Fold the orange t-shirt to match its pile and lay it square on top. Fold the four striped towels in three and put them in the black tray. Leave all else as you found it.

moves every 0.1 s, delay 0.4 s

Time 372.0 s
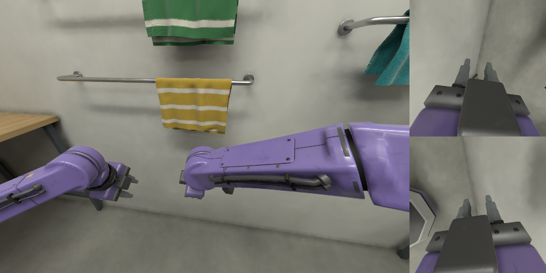C530 R488601334481585550511452587036e558516261 L436601331506587549488549414036e369570252 E500530

R522487511519500497500e505496485 L521486521520500497500
R521487512520501497500e510498494 L521486521520500497500
R520487512520501497500e511500499 L520487521520500497500
R518488512520500497503e509500501 L518487519521501497500
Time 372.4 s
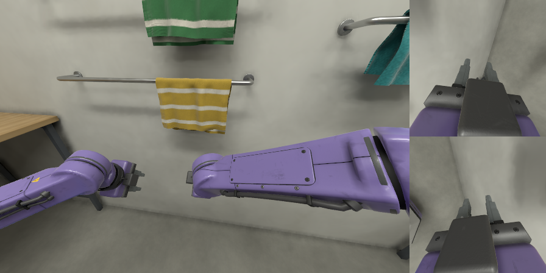C530 R494597337483575564510437577036e559514256 L442597337508578562489563423037e370570254 E500530

R516488511520500497500e510502506 L517487518521501497500
R515488511521500497500e512504512 L515487518520500496500
R513488511521500498500e514506518 L514488517520500497500
R511488510519500498500e512508520 L512489515519500497500
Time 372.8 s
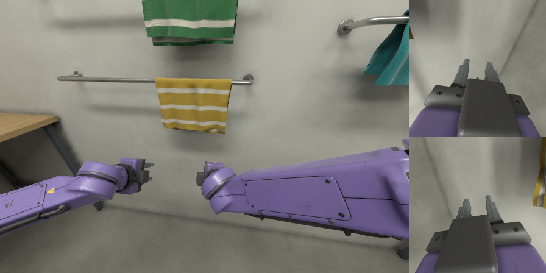C530 R502592341486557581508419559036e562513252 L449592345510559580492581441039e371568258 E500530

R507491507513500499500e508506515 L508493509513501498500e503497506
Le503489500
Le503482496
L500499500e505479496
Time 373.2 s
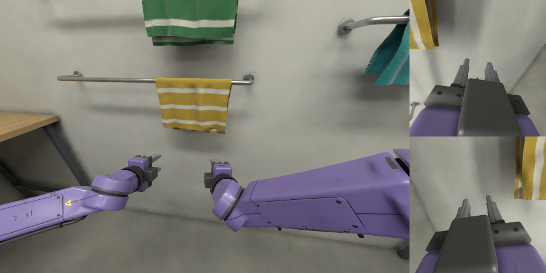C530 R507588346487535593505407536039e566515256 L455588352512536592495593464039e373569262 E500530

Le505477495
Le506476494
Le508475494
R501498502505500499500e501503506 L501498503505499499500e507482499
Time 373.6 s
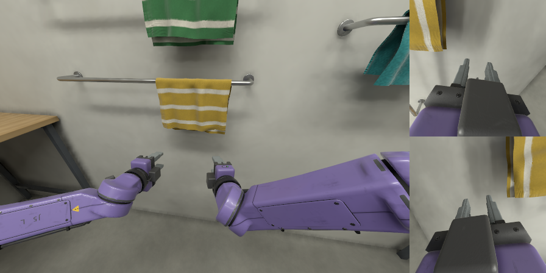C530 R509586347487527595504404528039e569516260 L456587353514528595496596472039e374566263 E500530

R504494506512500498500 L503494508512499498500
R505491510517500497500 L505491512517500498500
R504490511519500497500e488506517 L504490513519500498500
R502490509518500498500 L503490511518500497500e505505514
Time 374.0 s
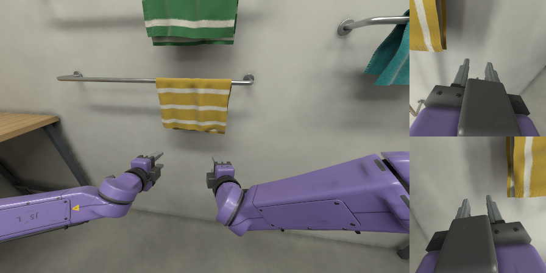C530 R509586347487527595504404528039e569516260 L456586354514528595496596473039e376557261 E500530

R501492507516500498500 L505493508515501497500e511496514
R501493506514500498500 L509497506513502497500e534456512
R501492507514500498500 L503494507514500498500e567419508
R502492508516500498500 L496488510517499498500e580420508
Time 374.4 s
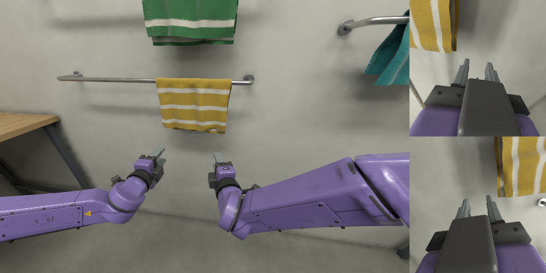C530 R510582351488504599500400504039e565519266 L458582358514504599499600496039e379557266 E500530

R503491509519500498500 L494485512519498498500e564456514
R501491509520500497500 L498488512520499497500e540491524
R500491509520500497500 L500491511520499497500e523510528
R501490509520500497500 L501491509520500497500e515517528
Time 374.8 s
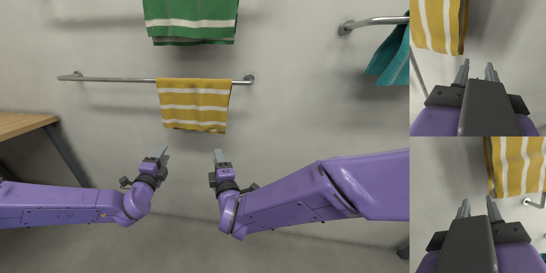C530 R510580353488488599498401488039e561520269 L460581361515488598502599512039e390543270 E500530

R501490508520500497500 L502491508520500497500e512519527
R501491508520500497500 L501492508520500497500e512521526
R501492508520500497500 L501492507520500497500e511522525
R501492507520500497500 L501492506520500497500e510523523
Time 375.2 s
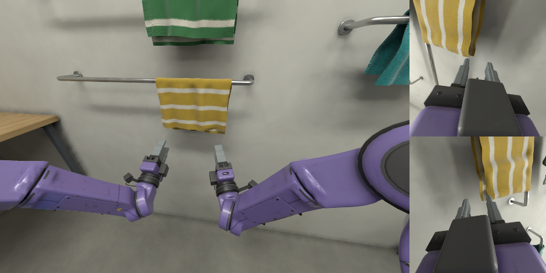C530 R511576357487461591495408460039e555527279 L459576365513460591505592540039e409535279 E500530

R502492506520500497500 L501492505519500497500e509523521
R502493505518500498500 L501493504517500497500e509521517
R501495505515500498500 L500494503514500498500e508517513
R501496503511500498500 L500496501511500498500e506514510
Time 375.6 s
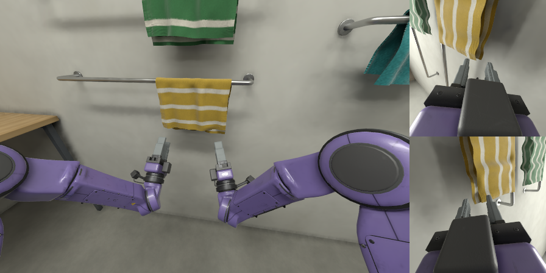C530 R511573360485440578491422438039e555535288 L459573368511437577509578562039e414543288 E500530

R500497502507500499500 L500497500508500499500e504509507
hold
R500499500501500500500
hold
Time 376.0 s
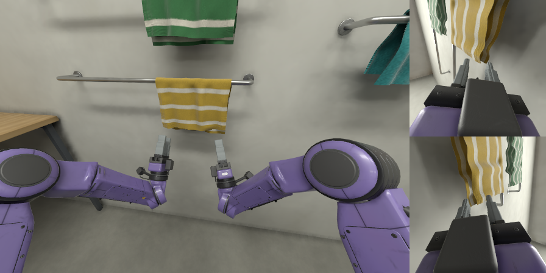C530 R512571362483426565489436424039e557543294 L459570369509423564511564576039e416549294 E500530

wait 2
R500499501 L500499501
R501497502 L501497502e506497500
R501495503 L501495504e509494499
R502493505 L502494505e511493499
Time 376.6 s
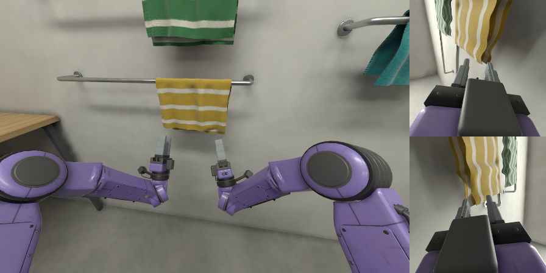C530 R512570362483424563489438422039e557544295 L459570369509421561511562578039e417551295 E500530

R502492506 L502493506e512493499
R503491507 L502493506e512492499
R503491508 L502492506500499500500e513492499
R502491508 L502492507e513493499
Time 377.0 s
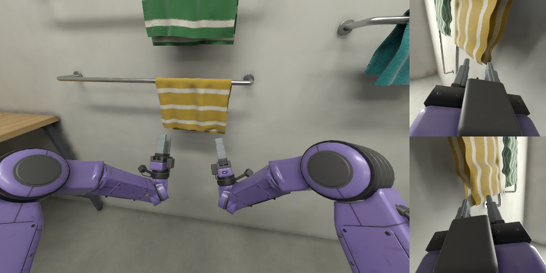C530 R512569363483424563489438422039e556542294 L460569371509421561511561578039e420549294 E500530

R502493509 L502493508e513494499
R502493509 L502494508e513494499
R502492509 L502494507e513494498
R502491508 L501493506e512494498
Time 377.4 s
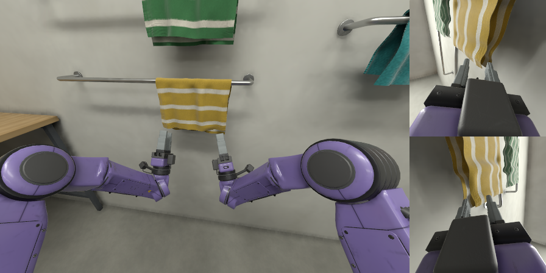C530 R513566366483424562489438422039e555541292 L460566373509421561511561578039e423547294 E500530

R502491508 L500492505
R501490506 L501490504
R501489504 L501489502
R500488502 L500489501e509490494
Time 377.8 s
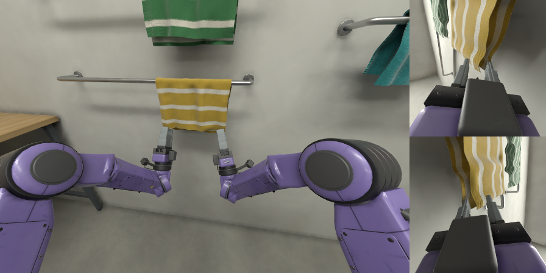C530 R514563369483424563489438422039e553540291 L461564376509421561511561578039e428545294 E500530

R500488500 L500490499e511490493
R500490499 L500491498e510491494
R500493496 L500495496e504494495
R499496494 L499497494
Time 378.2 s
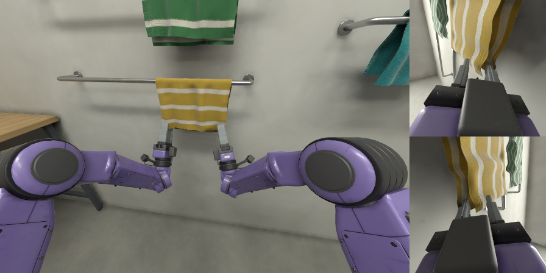C530 R514559371483424562489438422039e551537289 L461560377509421561510561578039e432542292 E500530

R498499491 L499499492
R498499490 L498499491
R498500490 L499499492
R499499492 L499500493
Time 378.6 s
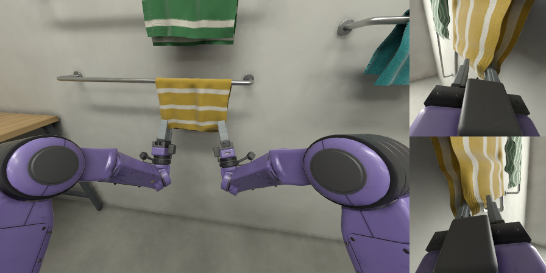C530 R514556370483424563489438422039e551535287 L461557376509421561510562578039e434539290 E500530

hold
hold
hold
hold
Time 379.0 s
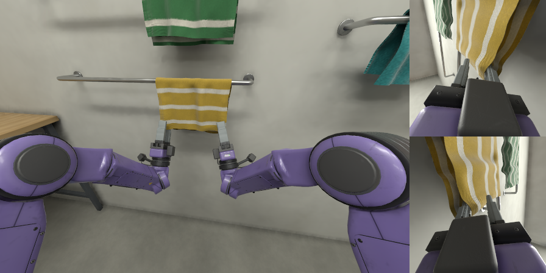C530 R513556367482424563489438422039e552534286 L461557373508421561511562578039e432538289 E500530

hold
hold
hold
hold
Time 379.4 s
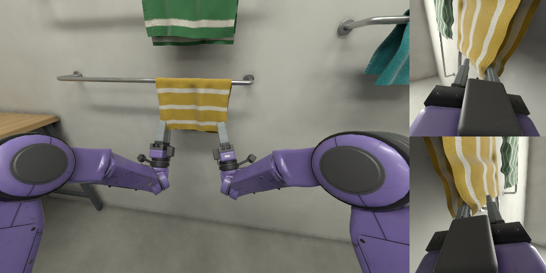C530 R513555366483424563489438422039e552533286 L460557372509421561511562578039e432537289 E500530

hold
hold
hold
hold
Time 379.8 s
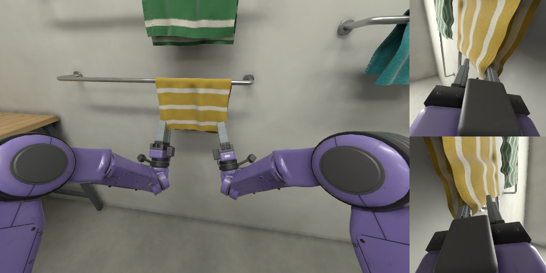C530 R513555366483424563489438422039e552533286 L460557372508421561511562578039e432537289 E500530

hold
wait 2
R500502501500500500491 L500501501500500500491
R501503503500500500481 L500502503500500500481
R501504504 L501503505
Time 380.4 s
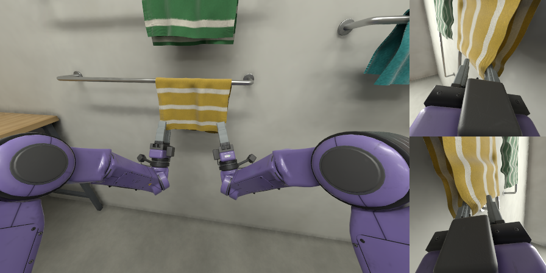C530 R513555366483424563489438422039e552533286 L460557372508421561511562578039e432537289 E500530

R501504505500500500490 L501504505500500500490
R501504505 L501504504
R501503505500500500495 L501504504500500500495
R500503504500500500495 L501504504499500500495
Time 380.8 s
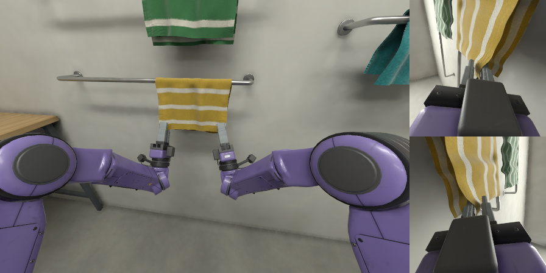C530 R513556367483424563489438422020e552534286 L460558373508421561511562578020e432538289 E500530

R500503504 L501503504
L500502503500500500500
hold
R500500500
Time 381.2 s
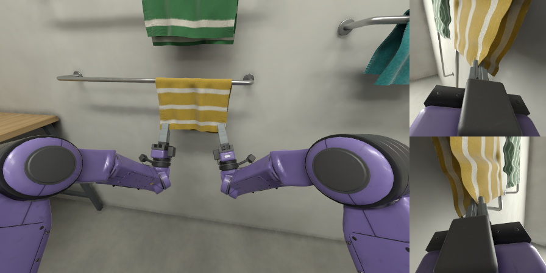C530 R514557369483424563489438422006e552536288 L461560375508421561511562578002e433540291 E500530

hold
hold
hold
R500500497498500500500 L500499498498500500500
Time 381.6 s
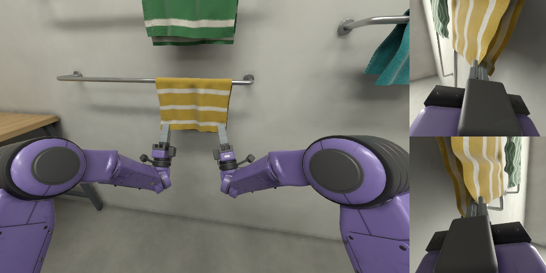C530 R514558370483424563489438422006e552536288 L461560376508421561511562578002e433540292 E500530

R500500495496500501500 L500498496495500500500
R499500491492500501500 L499497492492500501500
R499499488489500502500 L498497489489500502500
R498498485486500502500 L498497487486500502500
R498498483485500503500 L498496485484500502500
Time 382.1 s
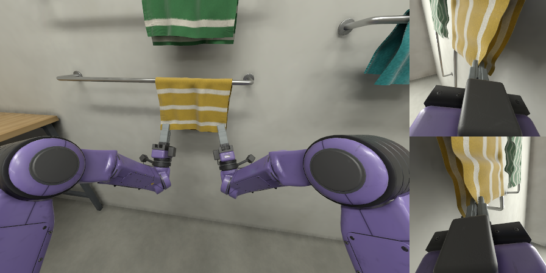C530 R514558369483425564489437423006e552536288 L461560375508422562511563577002e433540291 E500530

R498498483484500502500 L498496485484500502500
R499498483483500503500 L497496485484500502500
R499498484483500502500 L496496485483500502500
R498498484483500503500 L497495485483500502500
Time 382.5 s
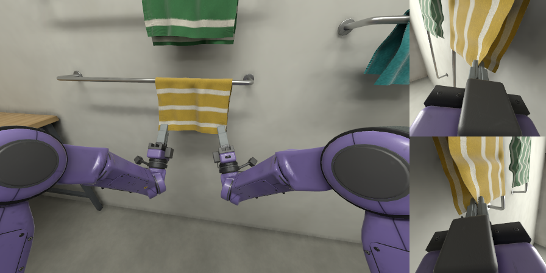C530 R513558364484436576491425435006e551527279 L460559371510435575509576565002e437529281 E500530

R498497485483500502500e517482467 L496495486483500502500
R498497486483500502500e527486473 L496497487483500502500e487483458
R499497488486500502500e530491480 L497499489485499502500e439492473
R498497490488500502500e526495486 L498498491488500502500e402508487
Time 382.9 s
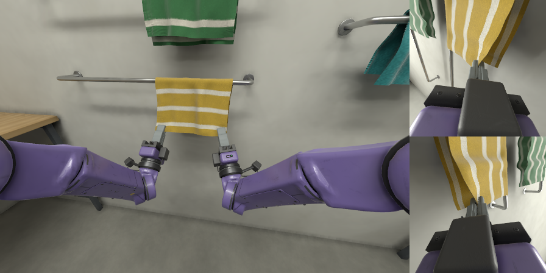C530 R513557358486454588494412453006e553519266 L459557365512453587507588547002e441518265 E500530

R497497493490500501490e523497488 L497497493490500502500e402521493
R498497492489500501500e524498489 L497495492490501502500e413530492
R500495490487500502500e529499487 L498494490487501502500e421538490
R499494488485500503500e535501488 L497494487485501502500e429544489
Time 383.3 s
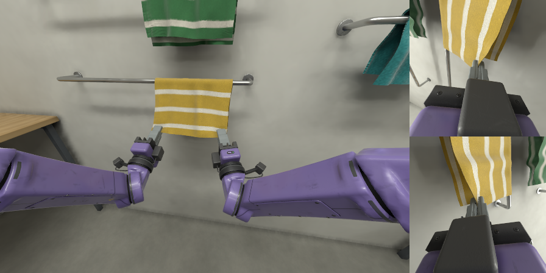C530 R512556353487469594496405469006e560515259 L458557361512469594505595531002e434514255 E500530

R498494486484500503500e538505491 L496494486484500502500e443543490
R498494486483500502500e537508494 L496494486483500503500e458538491
R499494486483500502500e533508495 L497494486483501503500e470531492
R498494485483500502500e528508496 L496494485483501503500e478524493
